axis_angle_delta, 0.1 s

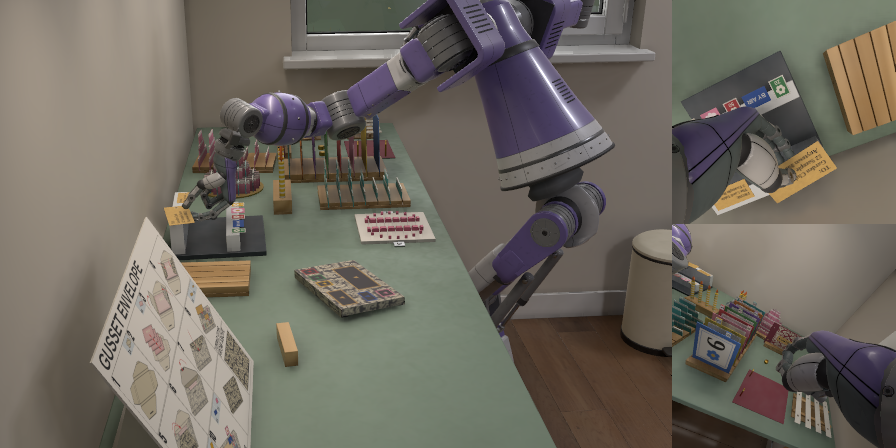R 394 -279 282, 2 14 -99, 81 58 10, 0, tips 33 78 94, 29 110 121, 5 40 64, -10 38 59. L 437 603 90, 52 70 -49, 29 39 87, 13, tips 15 -33 124, 24 -61 126, 6 -61 125, -10 -40 66. Base. Camera -805 1774 730, 55 -75 -37, -81 -59 -1

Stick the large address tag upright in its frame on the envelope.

right position: 0.0 0.0 0.0; thumb: 0.0 0.0 0.1; index: 0.0 0.1 0.0; middle: 0.0 0.0 0.0; ring: 0.0 0.0 0.0
left position: 0.0 0.0 0.1; gripper: 1.2; thumb: 0.0 0.0 0.1; index: -0.1 0.1 0.0; middle: 0.0 0.2 0.0; ring: 0.0 0.0 0.0
base: 0.0 0.0 0.0
